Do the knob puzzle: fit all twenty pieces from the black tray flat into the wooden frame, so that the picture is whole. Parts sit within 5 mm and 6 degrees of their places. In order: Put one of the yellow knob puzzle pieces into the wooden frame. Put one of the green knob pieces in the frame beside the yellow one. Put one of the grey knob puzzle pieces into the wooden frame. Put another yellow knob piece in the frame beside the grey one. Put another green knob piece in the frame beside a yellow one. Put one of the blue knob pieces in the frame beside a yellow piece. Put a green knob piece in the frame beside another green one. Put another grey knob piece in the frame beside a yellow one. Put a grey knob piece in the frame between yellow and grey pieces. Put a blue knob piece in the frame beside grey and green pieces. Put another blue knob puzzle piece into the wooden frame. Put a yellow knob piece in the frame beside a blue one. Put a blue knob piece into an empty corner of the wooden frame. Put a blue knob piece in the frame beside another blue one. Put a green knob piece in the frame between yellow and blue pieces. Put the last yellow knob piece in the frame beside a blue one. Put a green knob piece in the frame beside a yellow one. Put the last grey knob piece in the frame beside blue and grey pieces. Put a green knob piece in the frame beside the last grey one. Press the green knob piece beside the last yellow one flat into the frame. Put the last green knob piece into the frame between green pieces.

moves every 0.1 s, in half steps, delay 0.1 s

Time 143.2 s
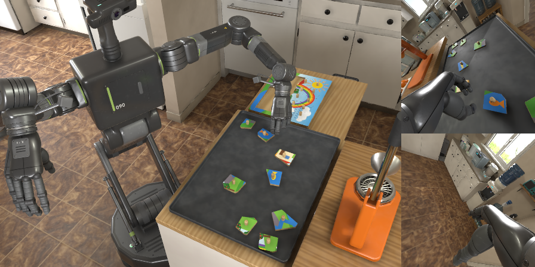C543 R400662384500600500514500401096t515488623i521606624m504606625r487607622l472604602e339660437 L552759524500600501522499597027t515475624i523432626m506432626r490460566l478461560e522697615

L475496362497530500500
L475498362500530500500e554472362
L474498365499530499500e540474361
L478500378499528499500
L479508399499522499500
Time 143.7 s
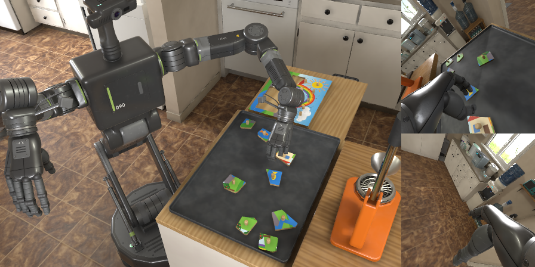C543 R400662383500600500514500401096t515488623i521606624m504606625r487607622l472604602e339660437 L546759489500600500547500588027t515475624i523432626m506432626r490460566l478461560e537690583

L485516434499514499500
L490522463499508499500
L496520487
L500512497
hold
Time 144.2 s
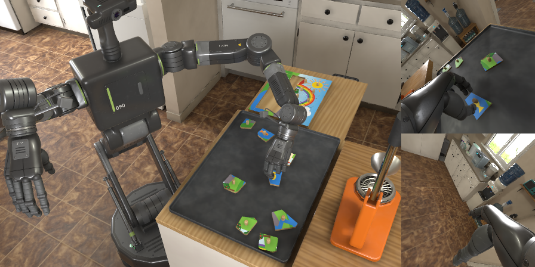C543 R399662383500600500514500401096t515488623i521606624m504606625r487607622l472604602e339660437 L543764476500600500555500583027t515475624i523432626m506432626r490460566l478461560e538691565

L499500501
hold
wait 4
L498498504
hold
hold
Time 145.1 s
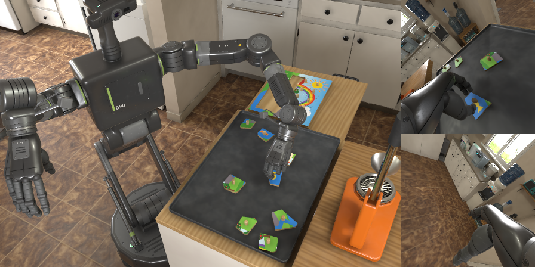C543 R400662383500600500514500401096t515488623i521606624m504606625r487607622l472604602e339660437 L543765477500600500555500583027t515475624i523432626m506432626r490460566l478461560e538692565

hold
L497504503t500497500i500504500m500503500
L498512504t500495500i500506500m500506500
L498518504i500506500
L500518503t500496500i500507500m500506500
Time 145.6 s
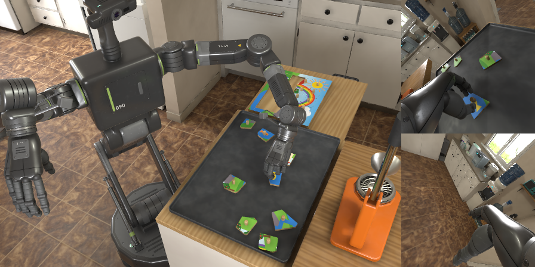C543 R399662383500600500514500401096t515488623i521606624m504606625r487607622l472604602e339660437 L543767477500600500555500584020t515471624i523436626m506436626r490460566l478461560e538692565

L499512501499502501500t500496500i500506500m500506500
L500506500t500496500i500507499m500506499
L499502501500500500500t500496500i500507499m500506499
L499498501t500496500i500506500m500506500
Lt500498500i500501500m500501500
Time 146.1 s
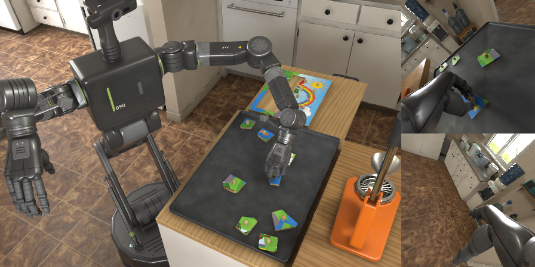C543 R400662383500600500514500401096t515488623i521606624m504606625r487607622l472604602e339660437 L543769477500600500556500583006t515467625i524446626m507444625r490460566l478461560e538694564

L499496501t500493498i499501499m499502498r500499498l501500499
L499488501t500491497i499501498r500500497l501500497
L500474503500498500500t501490497i499504498m500505498r500500497
L505456511500492500500t501492498i499505499r500500497l501500497e499474520
L512446524500482500500t500495499i499504499r500500497
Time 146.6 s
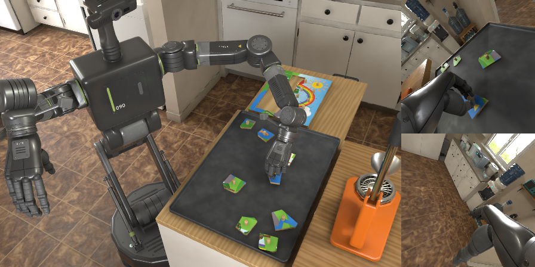C543 R400662383500600500514500401096t515488623i521606624m504606625r487607622l472604602e339660437 L544765478500600500554500584004t516465624i524446625m507444626r490460562l479461556e538692566

L528452550500462500500l500499498
L543468578500444500500m499504498r500499498
L552484599500428500500t500493498
L552492611500420500500t500492498l500499499
L546498613500416500500r499499499
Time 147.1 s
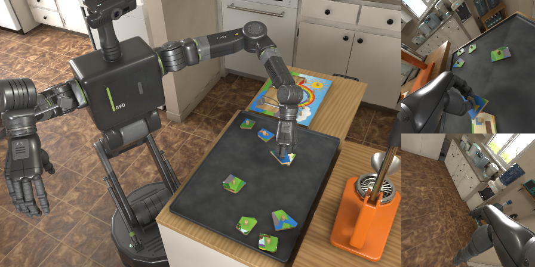C543 R400662383500600500514500401096t515488623i521606624m504606625r487607622l472604602e339660437 L555758497500600500507500600004t515466625i523447625m506445625r490459560l479460554e534690592

L539498612500416500500t501491497m500504498l500499499
L532498610500416500500r500499498l500500499
L526496610500414500500i499504499m500505498e438546591
L519498614501414501500t500492498
L512498612501416501500
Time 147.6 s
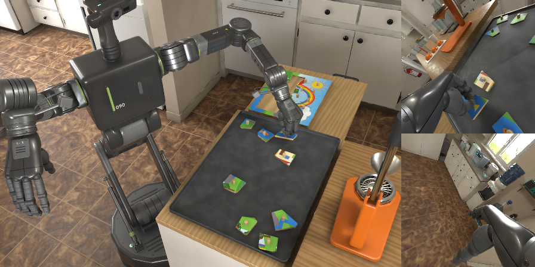C543 R400662384500600500514500401096t515488623i521606624m504606625r487607622l472604602e339660437 L562758523500600499444501583004t516465624i523446626m506445626r490458558l478459553e523698614

L506498615503416500500
L499498613503416500500e442532549
L491498613503414500500e444532542
L484500614503414500500e447526537
L477504615503414500500e448522532
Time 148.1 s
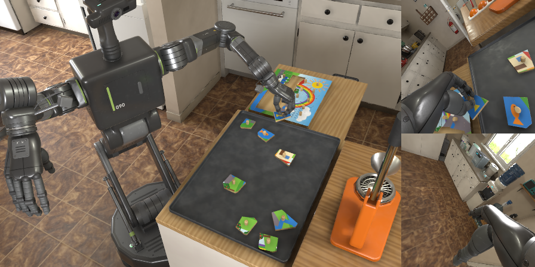C543 R399662384500600500514500401096t515488623i521606624m504606625r487607622l472604602e339660437 L562758554500600498401501516004t515465625i523447626m506445626r490458558l478459553e504709631

L470510617503414500500e450520528
L463518615503416503500e451520524
L457526615503418503500e450518523
L454534603503424503500e453518520
L459538588504436502500e464502517
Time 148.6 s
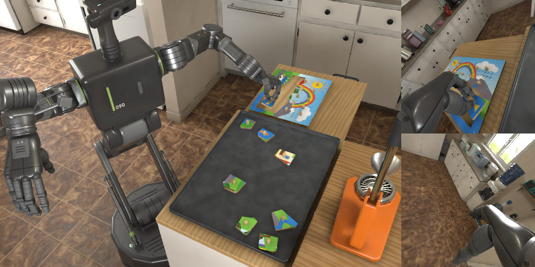C543 R399662384500600500514500401096t515488623i521606624m504606625r487607622l472604602e339660437 L554762580501600498412500453004t515465625i523447626m506445626r490458558l478459553e493713637

L470542559504456502500e484484512
L483540532503476503500
L494530511501490501500t500494498i500503499m500504498
L500518503r500500501
Ll501500501
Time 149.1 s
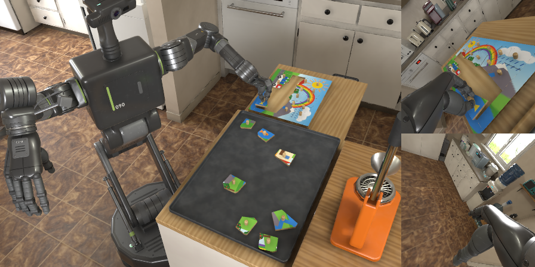C543 R399662384500600500514500401096t515488623i521606624m504606625r487607622l472604602e339660437 L549771591501600500428500430004t515465625i524447626m506445626r490458558l478459553e488713640

hold
hold
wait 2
L500500494
hold
hold
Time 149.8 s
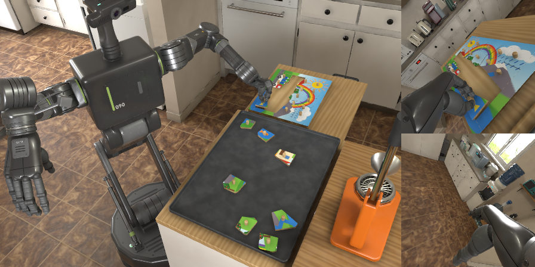C543 R399662384500600500514500401096t515488623i521606624m504606625r487607622l472604602e339660437 L549772591500600500428500430004t515465624i524447626m506445625r490458559l479459554e488713639

hold
L501498499503502500500
L506502497504506499500
L507506496504508499500
L506506497
L501506499
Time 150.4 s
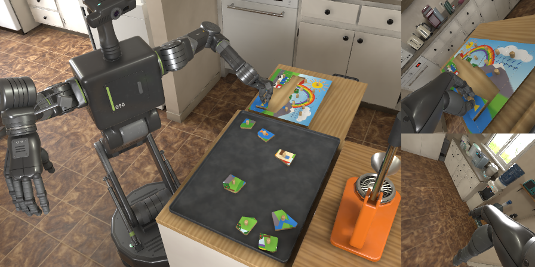C543 R399662384500600500514500401096t515488623i521606624m504606625r487607622l472604602e339660437 L550773590501600502426502433004t515465624i524447626m506445625r490458559l479459554e490712639

L500506500
L499506499
L494506497
L493506496
L494504497
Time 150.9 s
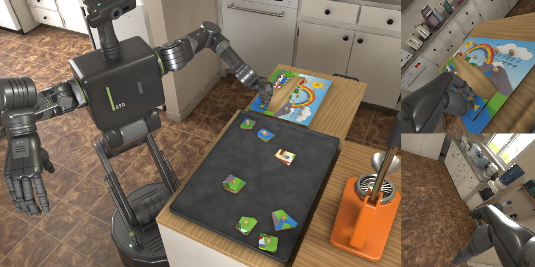C543 R399662384500600500514500401096t515488623i521606624m504606625r487607622l472604602e339660437 L550775591501600502425502433004t515465624i524447626m506445625r490458559l479459554e490712639

L499502499
hold
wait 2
L499500499501500499500t500496499i499502499m500502499
L499502499t500499500i500501500m500501500
L499500499500500497500t500501500i500499500m500499500
